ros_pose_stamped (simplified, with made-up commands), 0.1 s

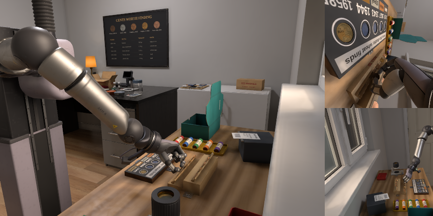R 584 -67 792, 68 -9 -73, 13 99 1, 6, tips 15 25 90, 15 52 91, 5 37 55, -9 34 50. Base. Camera 750 -662 1130, -35 91 -23, 94 35 -2
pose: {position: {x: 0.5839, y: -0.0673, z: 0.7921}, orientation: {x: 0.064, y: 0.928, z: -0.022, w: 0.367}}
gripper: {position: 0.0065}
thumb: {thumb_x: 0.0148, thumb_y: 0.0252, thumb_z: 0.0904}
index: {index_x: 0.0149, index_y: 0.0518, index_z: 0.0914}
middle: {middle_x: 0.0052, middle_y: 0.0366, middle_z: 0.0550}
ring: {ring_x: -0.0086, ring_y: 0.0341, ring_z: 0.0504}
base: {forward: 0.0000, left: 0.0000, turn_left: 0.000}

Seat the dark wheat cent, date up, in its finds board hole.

pose: {position: {x: 0.5660, y: -0.0456, z: 0.8031}, orientation: {x: 0.094, y: 0.953, z: -0.017, w: 0.288}}
gripper: {position: 0.0000}
thumb: {thumb_x: 0.0150, thumb_y: 0.0289, thumb_z: 0.0887}
index: {index_x: 0.0151, index_y: 0.0480, index_z: 0.0896}
middle: {middle_x: 0.0052, middle_y: 0.0371, middle_z: 0.0544}
ring: {ring_x: -0.0086, ring_y: 0.0346, ring_z: 0.0496}
base: {forward: 0.0001, left: 0.0002, turn_left: 0.000}
